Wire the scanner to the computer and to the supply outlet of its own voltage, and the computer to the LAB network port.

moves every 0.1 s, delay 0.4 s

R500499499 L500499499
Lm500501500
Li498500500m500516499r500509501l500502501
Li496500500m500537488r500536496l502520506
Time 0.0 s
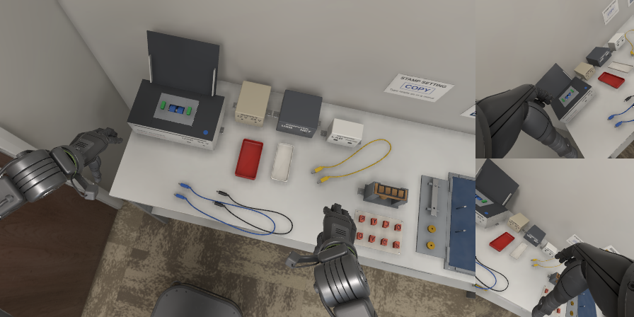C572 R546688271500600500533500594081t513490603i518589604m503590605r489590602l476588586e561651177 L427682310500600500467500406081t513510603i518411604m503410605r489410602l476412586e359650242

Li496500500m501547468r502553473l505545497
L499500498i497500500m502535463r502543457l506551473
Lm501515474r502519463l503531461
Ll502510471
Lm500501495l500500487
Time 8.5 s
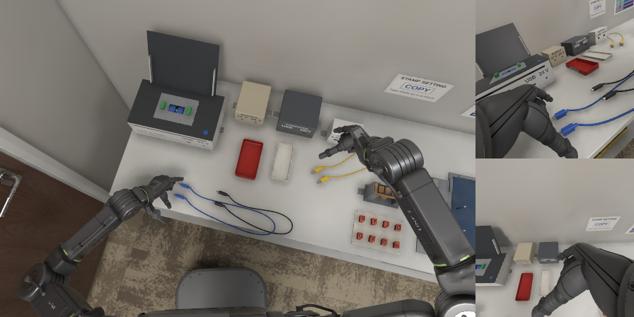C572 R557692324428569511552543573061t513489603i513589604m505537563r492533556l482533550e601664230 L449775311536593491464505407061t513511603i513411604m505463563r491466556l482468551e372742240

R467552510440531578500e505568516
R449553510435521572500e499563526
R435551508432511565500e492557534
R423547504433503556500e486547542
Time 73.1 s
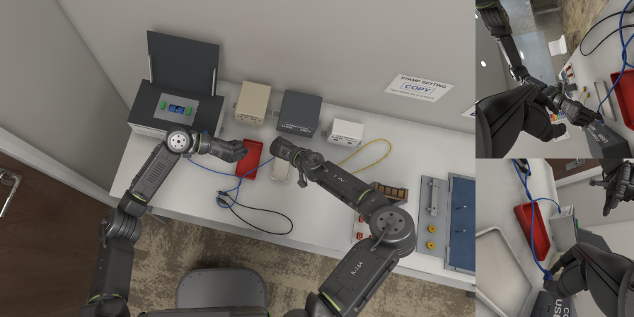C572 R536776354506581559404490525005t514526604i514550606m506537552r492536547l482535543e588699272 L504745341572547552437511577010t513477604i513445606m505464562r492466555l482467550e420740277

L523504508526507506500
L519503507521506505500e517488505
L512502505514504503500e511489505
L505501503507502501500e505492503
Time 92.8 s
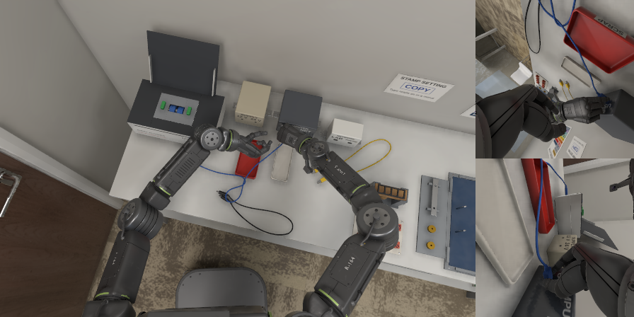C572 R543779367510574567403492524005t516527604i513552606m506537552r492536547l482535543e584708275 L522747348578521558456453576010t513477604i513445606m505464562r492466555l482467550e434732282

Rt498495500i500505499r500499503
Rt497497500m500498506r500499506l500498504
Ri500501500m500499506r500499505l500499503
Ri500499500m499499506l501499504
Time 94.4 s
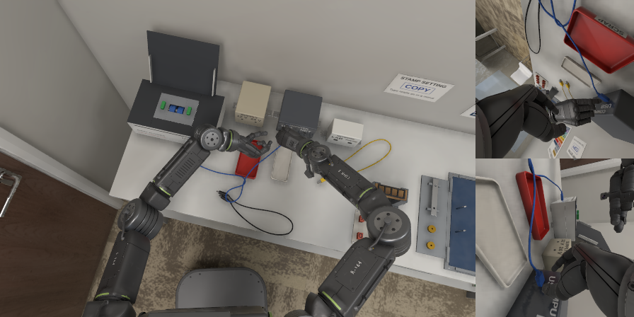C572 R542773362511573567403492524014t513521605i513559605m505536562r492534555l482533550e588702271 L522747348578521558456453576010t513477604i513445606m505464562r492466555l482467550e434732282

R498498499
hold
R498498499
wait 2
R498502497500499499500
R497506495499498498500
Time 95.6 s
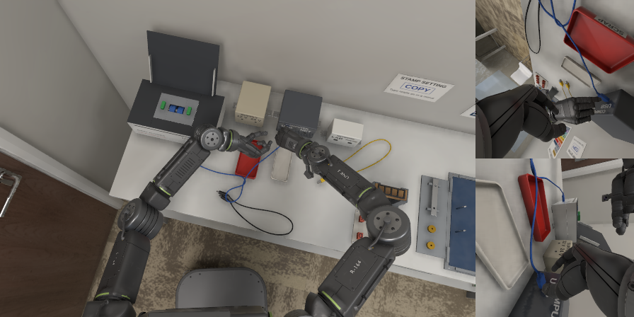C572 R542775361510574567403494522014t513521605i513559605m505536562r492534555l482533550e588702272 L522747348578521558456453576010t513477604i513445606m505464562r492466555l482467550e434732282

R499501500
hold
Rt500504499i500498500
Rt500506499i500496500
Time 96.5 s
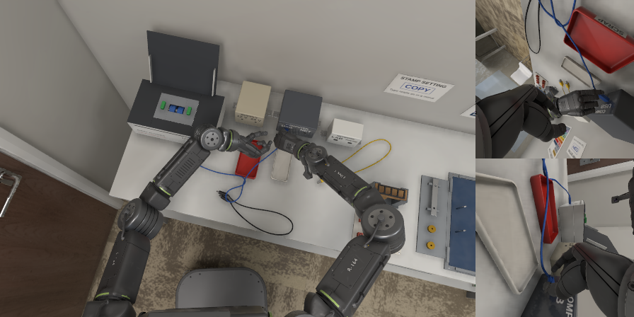C572 R541780361510574566402496519008t513525604i513556605m505536562r492534555l482533550e586705273 L522747348578521558456453576010t513477604i513445606m505464562r492466555l482467550e434732282

Rt500504500i501495500
Rt499504500i500495500
Rt499505500i500495500
Rt500501499i500498499
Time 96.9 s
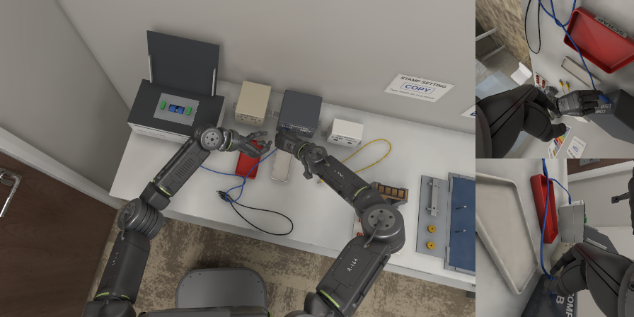C572 R541780361510574566402496519003t513528604i513551605m505536562r492534555l482533550e586705273 L522747348578521558456453576010t513477604i513445606m505464562r492466555l482467550e434732282

Rt501510497i502491497m500500499r500500499l500500499
Rt501517494i503483493m500500497r500500497l500500498
Rt501513496i502487496l501500498
Rt500510497i501489497m500500497l501500498
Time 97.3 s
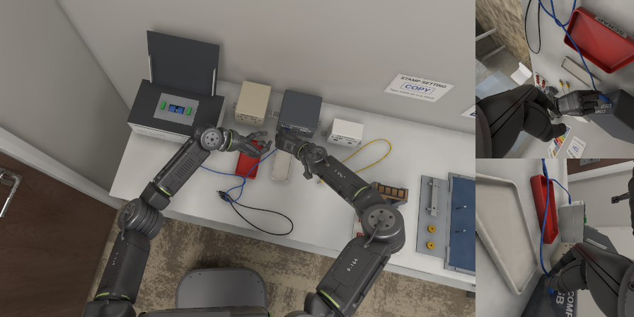C572 R541779361510574566402496519000t513531605i513547606m505536562r492534555l482533550e586705273 L522747348578521558456453576010t513477604i513445606m505464562r492466555l482467550e434732282

Ri500490496m500500497r500500498l501500498
R499499500t500511497i501489496r500500498l500500498
R500499502m500500497r500500498l500500498
R501499504t500513496i502488496r500500498l500500498
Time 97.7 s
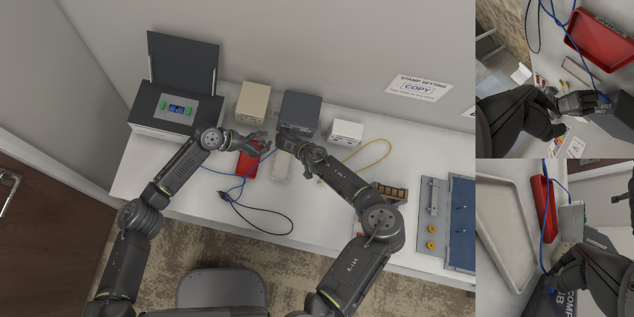C572 R541780361510574566402496519000t513532605i515546606m505536559r492534553l483533548e586705273 L523747348578521558456453576010t513477604i513445606m505464562r492466555l482467550e434732282

R502499507t500514495i502486495m500500497r500500498
R503500508t500516494i503483493r499500498l500501498
R504500509t500518493i504481492m500501498r499501498
R504501509t499520492i504480491
R505501510t499522491i504478490m500501499l500501499
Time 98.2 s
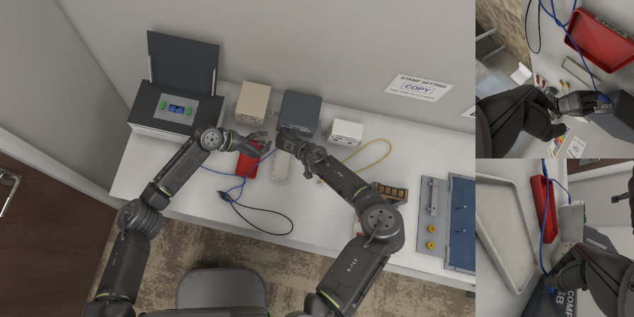C572 R541779361510575566402496519000t514532605i514546606m505537556r492534550l483533545e586705274 L522747348578521558456453576010t513477604i513445606m505464562r492466555l482467550e434732282

R505501510r500501499
hold
R503501510r500501499l500501500
R502501510501501499500
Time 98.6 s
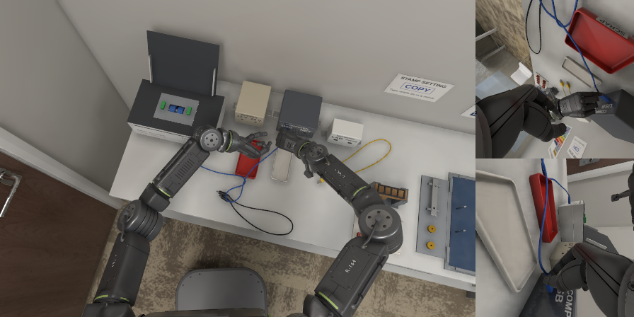C572 R541779362509575566402496519000t516533605i514545606m505537553r491534548l482534543e585706274 L522747347578521558456453576010t513477604i513445606m505464562r492466555l482467550e435732282

R502501509
R500501505
R499501501
R499501500
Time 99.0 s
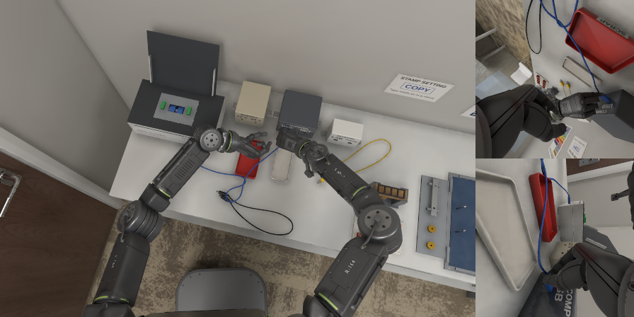C572 R542779362509575566402496519000t518533605i515545606m505538553r491535547l482535543e585705275 L522747347578521558456453576010t513477604i513445606m505464562r492466555l482467550e435732282

hold
hold
hold
R500500500
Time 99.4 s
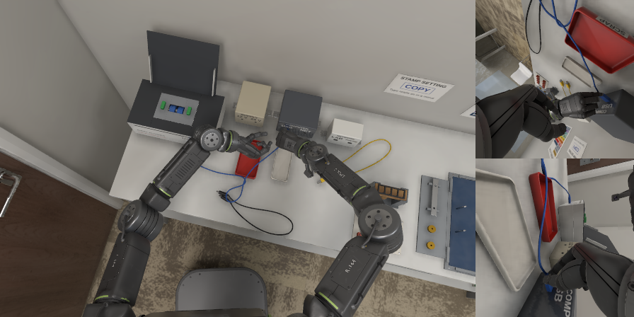C572 R541779362510575566402496519000t517532605i514545606m505538553r491536547l482535543e585705274 L522747348578521558456453576010t513477604i513445606m505464562r492466555l482467550e435732282

R500500499r500501500
Rt498514494i502486494m500499502r500500501l500500501
R499500499t497499498i500501498m500500505r500499505l500499502
Rt497489499i499511499m500499508r500498507l501498506
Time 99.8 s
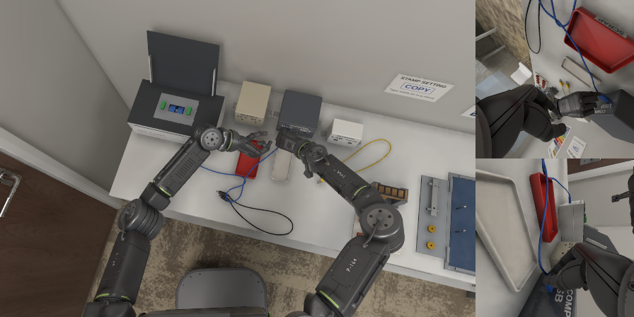C572 R541779362510574566402496519000t516532605i514545606m505538553r491536547l482535543e585705274 L522747348578521558456453576010t513477604i513445606m505464562r492466555l482467550e434732282

R499499499t497488499i499513499m500499507l500499504
Rt497487500i498513500m500499503r500499504
Rt498494500i499506500m500500502r500500502l500500501
Rt500499500i500501500
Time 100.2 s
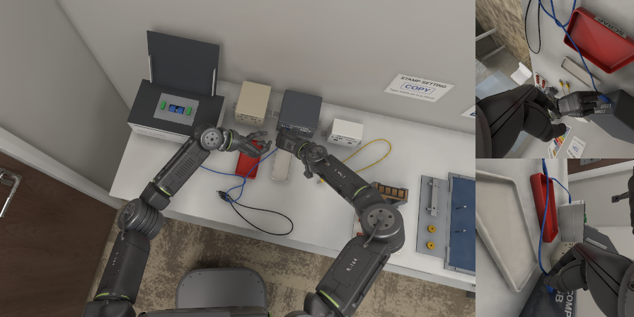C572 R541779362510574566402496519000t515531604i514547605m505537556r492535550l482535544e586705274 L522747348578521558456453576010t513477604i513445606m505464562r492466555l482467550e434732282

Rl501499502
R499497497
R499494494i500499500
R498489490
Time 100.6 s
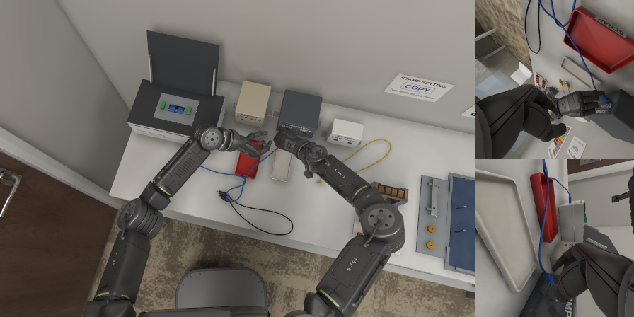C572 R541779362510574566402496519016t512519604i513560605m505536562r492534555l482534548e586705274 L522747348578521558456453576010t513477604i513445606m505464562r492466555l482467550e434732282

R498486487
R497485487
R497488488
R498492492
hold
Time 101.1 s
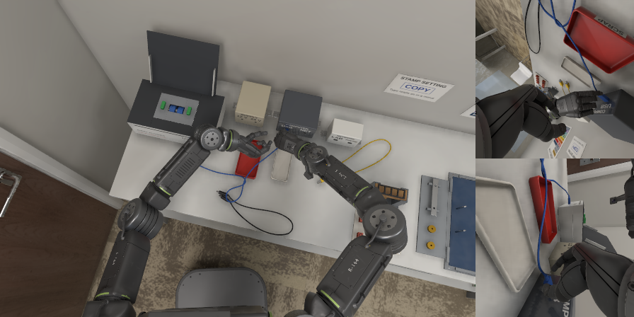C572 R541777360510574566402496519015t513520604i513559605m505536562r492534555l482533550e588702272 L522748348578521558456453576010t513477604i513445606m505464562r492466555l482467550e434732282

hold
hold
hold
hold
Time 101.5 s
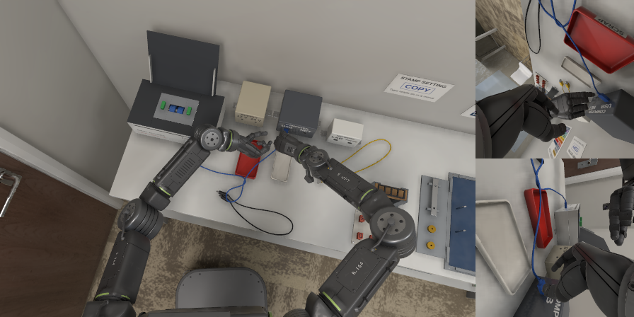C572 R541774357510574566402496519015t513520604i513559605m505536562r492534555l482533550e589699271 L522747348578521558456453576010t513477604i513445606m505464562r492466555l482467550e434732282

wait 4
L496500501502499501500
L490501508505495503500
L479502519510489506500
L467502529517483509500e474495502
L456499535524479510500e462492502
L447493535531478508500l501500500e451490500
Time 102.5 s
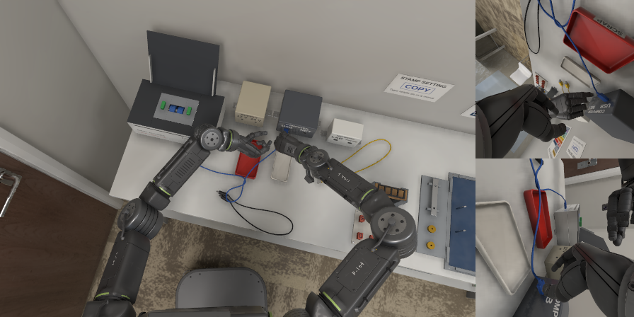C572 R541773356510574566402496519015t513520604i513559605m505536562r492534555l482533550e589698270 L522748349578521559456452576010t513477604i513445606m505464562r492466555l482467550e434732282

L442486526536480504500e443488497
L440480513538485498500e436485492
L438479497534492491500e432479487
L437481487523498485500e434473483
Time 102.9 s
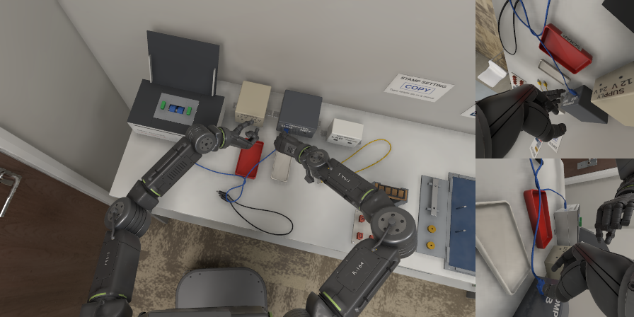C572 R541773356510574566402496519015t513520604i513559605m505536562r492534555l482533550e589698271 L510748360562514578449432553010t513477604i513445606m505464562r492466555l482467550e426731282

L436487484510503482500e442468482
L437493484498506481500e451465482
L439500482489509483500e458466481
L442506477483511486500e463470479
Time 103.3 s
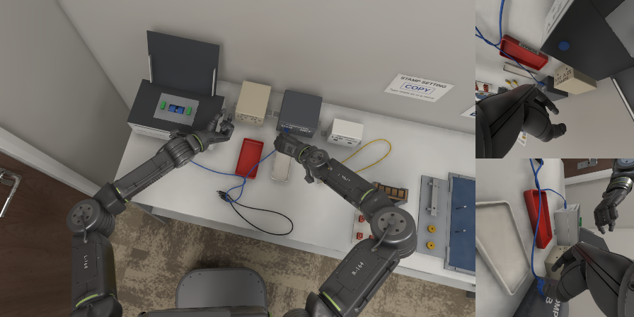C572 R541773356510574566402496519015t513520604i513559605m505536562r492534555l482533550e589698270 L485740364546472585438422508010t513477604i513445606m505464562r492466555l482467550e398724278

L446512471479512489500e468473479
L451516468476512492500e472477478
L456517468476510495500e477482480
L463516471478509498500e482486482
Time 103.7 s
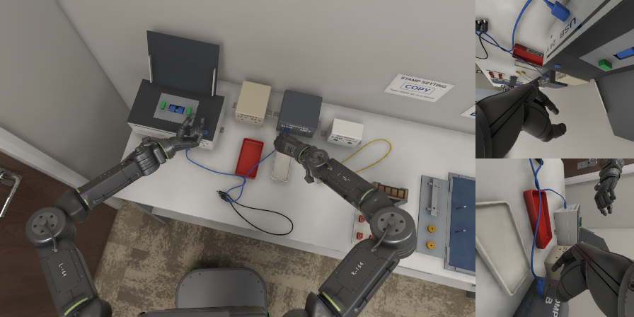C572 R541773356510574566402496519015t513520604i513559605m505536562r492534555l482533550e589698270 L466738359546468583425436517010t513477604i513445606m505464562r492466555l482467550e384716272

L471514475482506499500e488490488
L480510483487504500500e492493491
L490505491492502500500
L496501497
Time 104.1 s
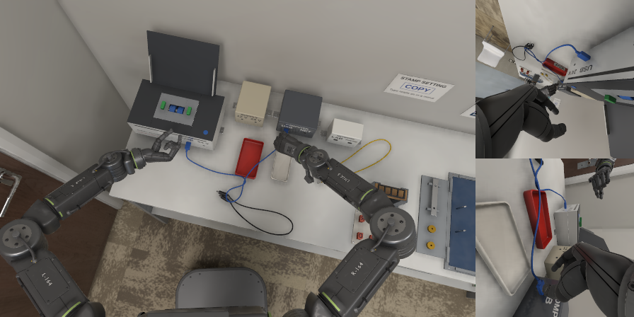C572 R540773356510574566402496519015t513520604i513559605m505536562r492534555l482533550e589698270 L448746346556489582424453545010t513477604i513445606m505464562r492466555l482467550e371706262

hold
hold
R499498497500499500500t500499500i500501500 L500499498t500501500i500499500
R496494491500494500500t500501500i500499500 L496499493t500503500i500497500
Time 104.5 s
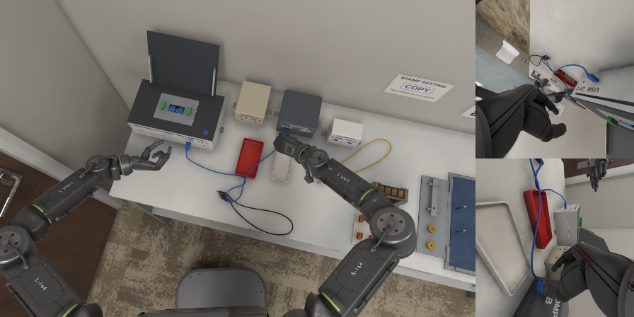C572 R540773356510574566402496519015t513520604i513559605m505536562r492534555l482533550e589699270 L443749342559499581426459553010t513477604i513445606m505464562r492466555l482467550e369705260

R491489483500489500500t500507499i500493499m500500499r500500499l500500499 L493499489
R483486474500482500500t500500501i500499500m500501500r500499500l500500501 L497499495501500500500
R475486467500477500500t500506499i500494499m500500499r500500499l500500499 L504498504
R471488465500473500500t500498501i500502501m500500501r500500501l500500501 L507499508
R469491465500472500500t500505499i500495499m500499500r500501500l500500499
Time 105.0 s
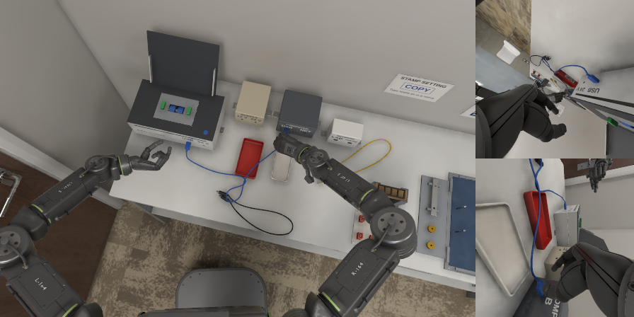C572 R540772355508574566401496516014t513520604i513558605m505536562r492534555l482533550e590697269 L442749341559499581426459554013t513478604i513443606m505464562r492466555l482467550e368704258

R468493466500472501500t500498501i500502501m500500501r500500501l500500501
R467494465499472501500
R466495465499472500500
R466497466500472500500
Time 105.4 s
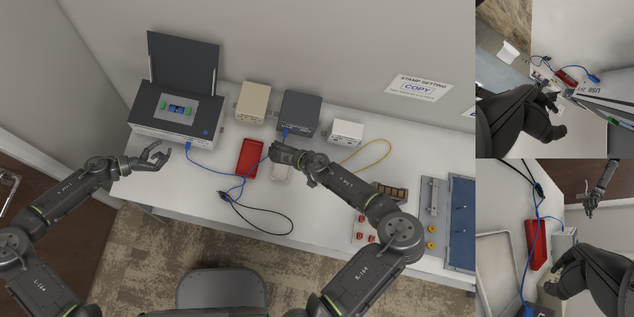C572 R532768346492574567400497492008t513524604i513554605m505537562r492534555l482533549e592695267 L443749341559498581426459553014t513479604i513442606m505464562r492466555l482467550e369705259

R466499467500472500500t500499500
R466501467500472500500
R465502467499472500500
R464504467499472500500
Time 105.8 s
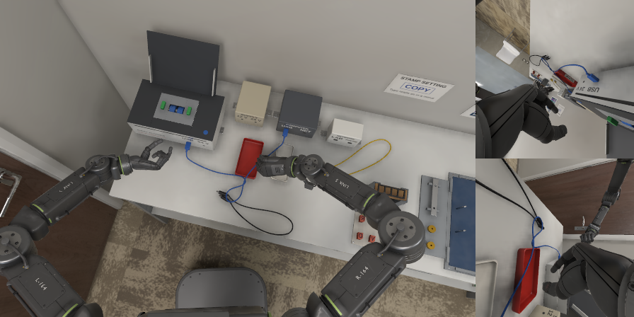C572 R518766332468574559410496456011t513523605i513556606m505536563r492534556l482533550e590694269 L443749342559498581426459553014t513479604i513442606m505464562r492466555l482467550e369705260

R462509466499473500500
R462514466500475500500
R469520472500482501500
R478523480500490501500
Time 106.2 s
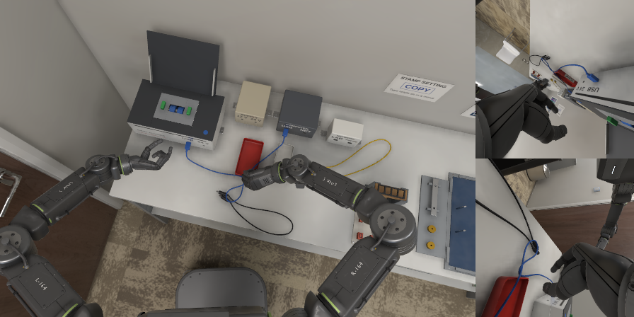C572 R506767320450574545430497429012t513522605i513556606m505536563r492534556l482533550e585694274 L443749342559498581426459553014t513479604i513442606m505464562r492466555l482467550e369705260

R489517489
R496508494
hold
hold
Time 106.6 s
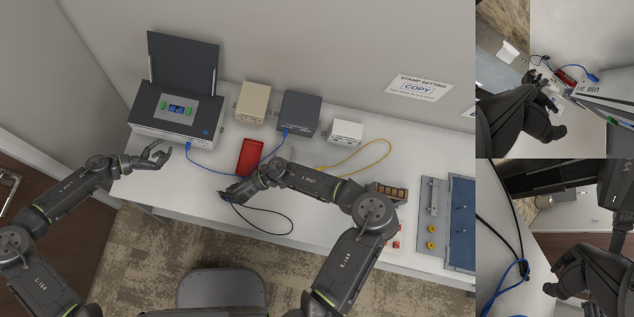C572 R494771310441574531451496413012t513522605i513556606m505536563r492534556l482533550e578697280 L443749342559498581426459553014t513479604i513442606m505464562r492466555l482467550e369705260

hold
hold
L501499499
R501500500
